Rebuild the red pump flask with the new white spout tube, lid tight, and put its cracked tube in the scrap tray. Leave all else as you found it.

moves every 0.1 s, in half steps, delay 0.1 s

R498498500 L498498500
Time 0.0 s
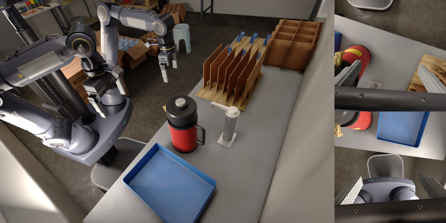C547 R440597355500600500462500408110e366552334 L489618422500600500538500592110e425555466

R498494500 L498494500
R498486500e500486500 L498484500e500486500
R496472500e500470500 L498470500e500470500
R496458500e500458500 L498458500e500458500
R498448500e502458500 L498450500e500458500
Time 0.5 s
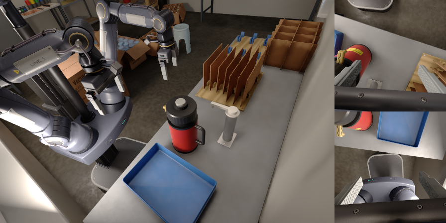C547 R440592355500600500462500408110e366547334 L489613422500600500538500592110e425550466

R498446500e504458502 L498446500e500458500
R498452500e502458500 L498450500e500458500
R498458500e500458500 L496458500e500458500
R498460500e500458500 L498460500e500458500
R498460502e500458500 L498460500e502458500
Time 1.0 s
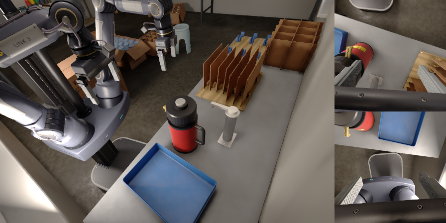C547 R440579355500600500462500408110e366536334 L489600421500600500538500592110e425538466

R498458500e500458500 L498458500e500458500
R498456500e500458500 L498456500e500458500
R498456500e500458500 L498454500e500458500
R498458500e500458500 L498456500e500458500
R498462500e500458500 L498462502e500458500
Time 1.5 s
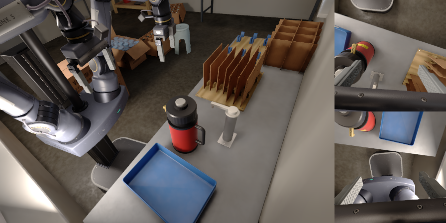C547 R440569355500600500462500408110e366527334 L489590421500600500538500592110e425529466

R496472500e498460498 L498472500e502460500
R496484500e498476498 L496486500e502476500
hold
hold
hold
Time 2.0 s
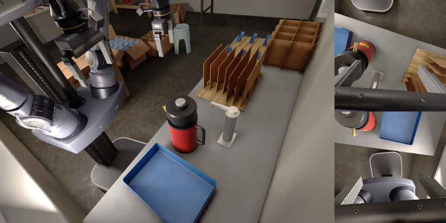C547 R440564355500600500462500408110e366519334 L489585421500600500538500592110e425521466

L498496500
hold
B503503501
B509511503
B518522507
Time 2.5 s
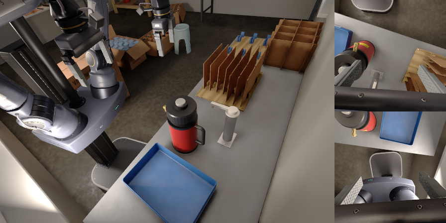C547 R441564356500600500462500407110e368519335 L491585422500600500538500593110e427521468

B526532510
R506500508 B532539512
B537545514
B539548515
B540549515
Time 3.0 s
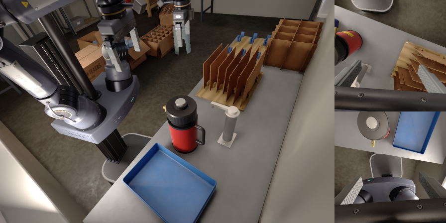C547 R469564373500600500467500406110e396519349 L515585442500600500533500594110e449521484

B538547514
B536545514
B531538512
B525530509
B518521507
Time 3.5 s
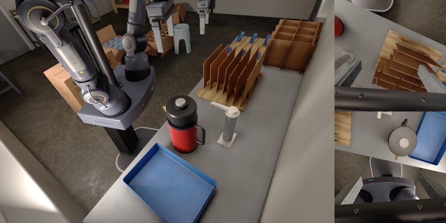C547 R495564393500600500471500404110e423519364 L538585464500600500529500596110e469521502

B509511504
hold
hold
hold
hold
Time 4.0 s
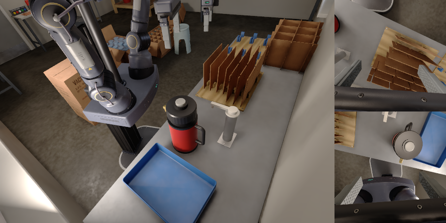C547 R498564394500600500472500404110e426519366 L540585466500600500528500596110e472521504

hold
hold
hold
R498502496500498498460 L496500496500504500466
R505514482504490494460 L491504482500524500500
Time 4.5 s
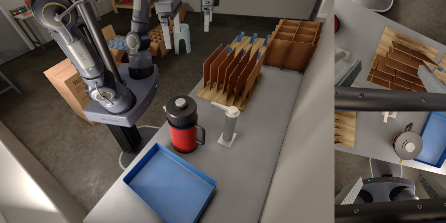C547 R498564394500600500472500404110e427519366 L541585466500600500529500596110e472521504

R514528461507482490460 L482508465500546500500
R523542441511472483500 L473512443500570500500
R528552426513466477460 L466514430500588500500
R532560418515460475460 L464516422500600500500
R533564414515456473468 L462518418500606500500
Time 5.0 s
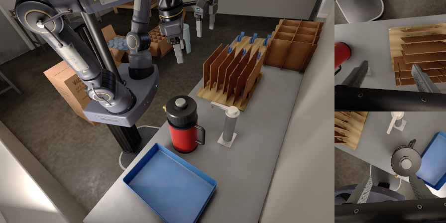C547 R505576379514598513500513401070e419520362 L534589451500600500583500556076e475522501

R533566410517456473500 L459520416500612500500
R533566410517456473500 L459520414498612500500
R533566412514454471500 L461520416498612500500
R531566414514454471500 L459520416500612500500
R526570427514456471500 L462520418500610500500
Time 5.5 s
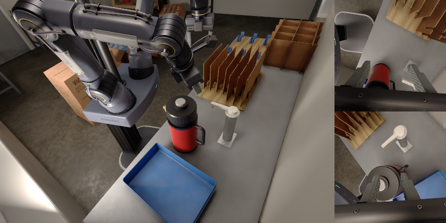C547 R514594355528589536543522412040e425522356 L524594428500600501591500458076e483524494

R523578437516454471500 L459520414498612500500
R518588453516454471500 L459520414498614500500
R512592469515456473500 L462520418500610500500
R505604484515456473500 L459520416500612500500
R500608496515456473500 L462520418498610500500
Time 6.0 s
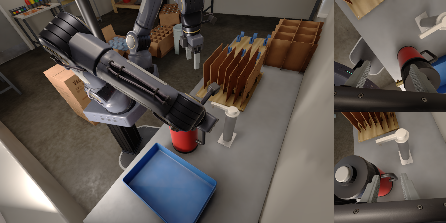C547 R519616343529576558576519438040e439532343 L514600407500600501520501402076e491529483

R496614504515456473500 L460520418498614500500
R496610506515460473500 L462520420500610500500
R494598508513464477500 L460520418500612500500
R494582506511470479500 L460520418500610500500
R496556506507478486500 L466516432498596500500
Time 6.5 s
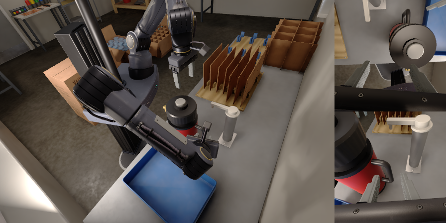C547 R518647343519559578597503474040e453561324 L503606382500600501419501441076e500541460

R496538504504486492500 L473512445498578500500
R498518504502492496500 L480508461498556500500
L485506473500540500500
L491502488500520500500
L496500498
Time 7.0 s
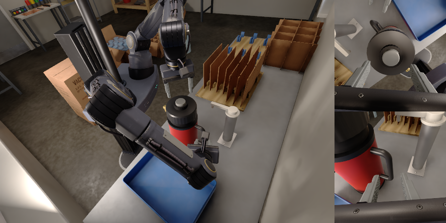C547 R518652344516557581598500481040e455567322 L498608372500600501401500485076e501547451

hold
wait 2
R498498504
R498496504 L498498506
R498496504
hold
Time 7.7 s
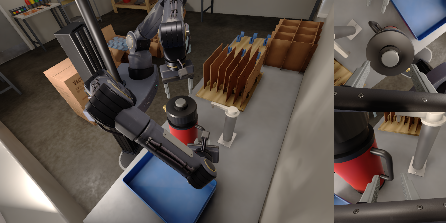C547 R518652344516557581598500481040e455566322 L498608372500600500401500486076e501547450

L498498502
hold
R498500504 L498500502
R501506512 L498512504
R501512522 L498526504
R504518532 L500536504
R506522536 L500544502
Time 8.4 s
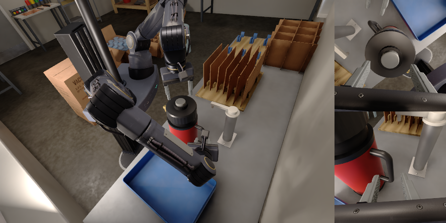C547 R518654347516557581598500481040e456567322 L498612372500600500401500485076e501547450

R506524538498502498500 L498544502
R506524538 L498538502
R504522536500500500500 L498526502
R504518530 L498518504498500500460
R503514524 L498510504500500500460
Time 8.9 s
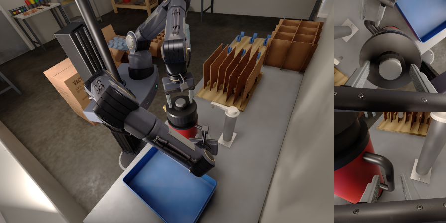C547 R520661356516557581598500481040e459570323 L498623372500600500401500485076e504551449

R503510518 L500502504500500500460
L498498502
L498498502
L498498502500500500460
R498498502500500500460 L498498502500500500490
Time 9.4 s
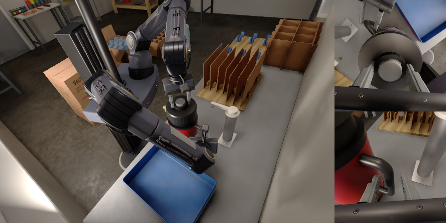C547 R521662358516557581598500481040e460571323 L498623372500600500401500485058e504551449

L498498502500500500490
L498498502500500500490
hold
hold
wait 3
L498498502500476500500e502502498
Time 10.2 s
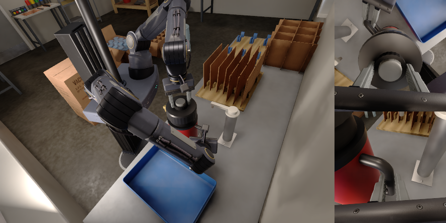C547 R521662359516557581598500481016e460571323 L498623372500600500401500485058e504551449

L498498502500448500500
L500498502500418500500
L500498502500400500500
L500498502500392498500
L500498502500392498500
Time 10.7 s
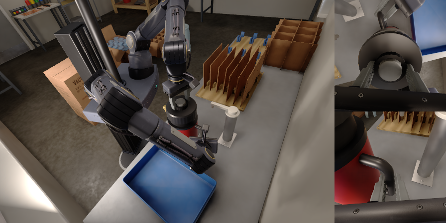C547 R521662359516557581598500481016e460571323 L498623372500600500422500437058e502548449

L500498502500394498500
L500498504500392498500
L500498504500390498500
L500498504500390498500
L500498504500392500500
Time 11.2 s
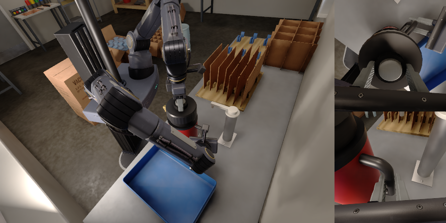C547 R521662359516557581598500481016e460571323 L498623372500600500521500402058e494542447

L500498504500392500500
L500498504500392498500
L500498504502390498500
L500498504502394500500
L500498504500394500500
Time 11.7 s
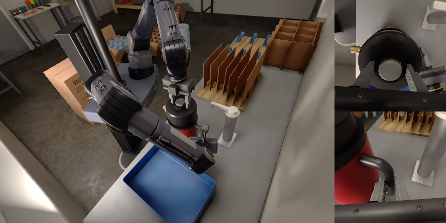C547 R521662359516557581598500481016e460571323 L498623372500600500594500465058e486538445

L500498504500392500500
L498498504500394500500
L498498504500390500500
L498498504500390500500
L498498504500392500500
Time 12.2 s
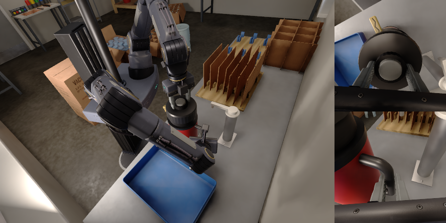C547 R521662359516557581598500481016e460570323 L498622372500600500586500551058e480535443

L498498504500392500500
L498498504500394500500
L498498504500392500500
L498498504500392500500
L498498504500392500500
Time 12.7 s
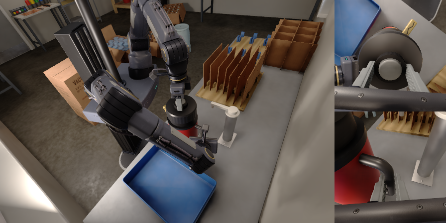C547 R521662359516557581598500481016e460571323 L498622372500600500493500600058e470533439

L498498502500394500500e475502487
L498498502500392500500
L498498502500392500500
L498498502500392500500
L498498502500390500500
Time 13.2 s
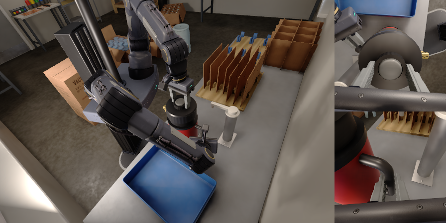C547 R521662359516557581598500481016e460571323 L498622372500600500418500557058e464534437

L498498502500394500500
L498498502500408500500
L500498502500428500500
L500498502500450500500
L500498502500470500512
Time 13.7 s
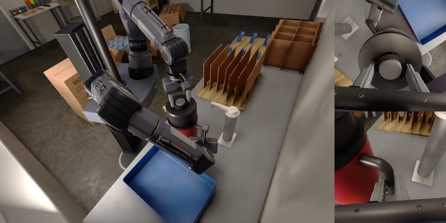C547 R521662359516557581598500481016e460571323 L498622372500600500403500474058e456535433

L500498502500484500500e489506491
L498498502500492500500
hold
hold
hold
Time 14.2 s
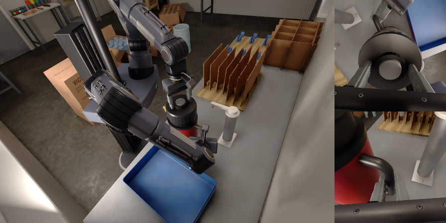C547 R521662359516557581598500481016e460571323 L498622372500600500409500459070e454536431

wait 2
L500498504500530500500
L500496504500562500500
L500496502500584500500
L498498502500598500500
L498498502500604500500
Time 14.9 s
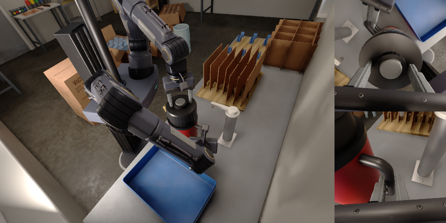C547 R521662359516557581598500481016e460571323 L498621372500600500400500497070e457535433

L498498502500610500500
L498498502500606500500
L498498504500608500500
L498498504500608500500
L498500502500606500500
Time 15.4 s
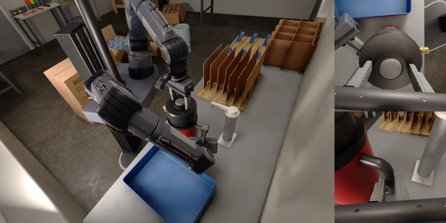C547 R521662359516557581598500481016e460571323 L498621372500600500450500587070e467533438

L498500502500606500500
L498498502500606500500
L498498504500608500500
L498498502500610500500
L498498502500608502500
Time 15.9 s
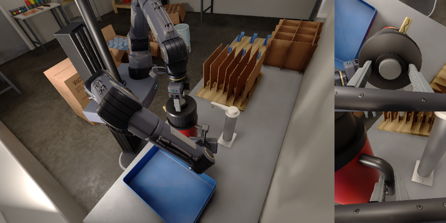C547 R521662359516557581598500481016e460571323 L498621372500600500546500589070e476534442

L500498502500604500500
L500500504500608500500
L498500504500608500500
L498498502500608500500
L498498502500608500500
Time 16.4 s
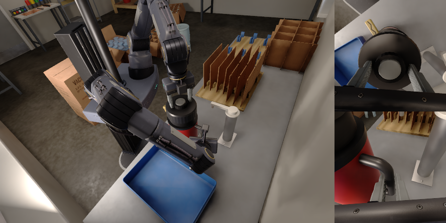C547 R521662359516557581598500481016e460571323 L498621372500600500599500511070e484536445

L498498502500606500500
L498500502500606500500
L498500502500606500500
L498500504500608500500
L498498502500608500500
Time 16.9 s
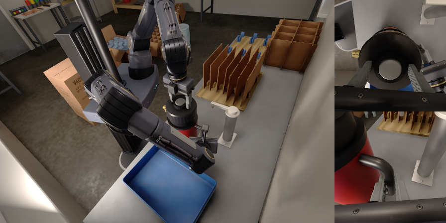C547 R521662359516557581598500481016e460571323 L498621372500600500563500423070e491540447

L498498502500606500500
L498498502500606500500
L500500504500608500500
L498500504500606500500
L498498502500608500500
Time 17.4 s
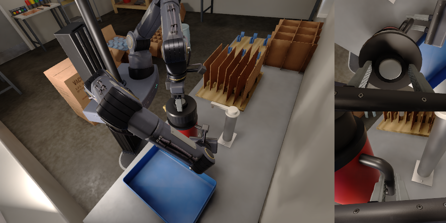C547 R521662359516557581598500481016e460571323 L498621372500600500480500402070e496544448

L498498502500610500500
L498498502498604500500
L498500502500590500500
L498500502500570500500
L498500502500548500500
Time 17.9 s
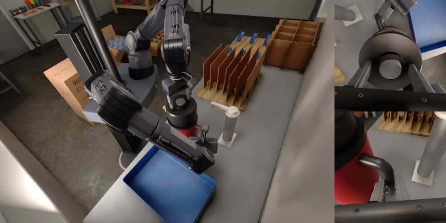C547 R521662359516557581598500481016e460570323 L498621372500600500406500465070e502549449

L500500504500532500460
L498500502500516500460
L498500502500506500460
hold
L498498504500500500460
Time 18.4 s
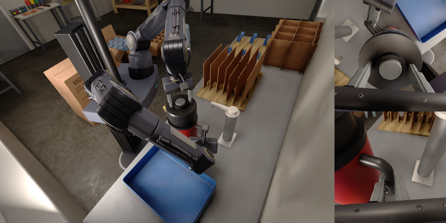C547 R521662359516557581598500481016e460571323 L498622372500600500401500486060e503550449

L498498504500500500490
L498498504500500500490
L498498504500500500490
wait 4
L498498504500474500500
L498498504500446500500
L498498504500420500500
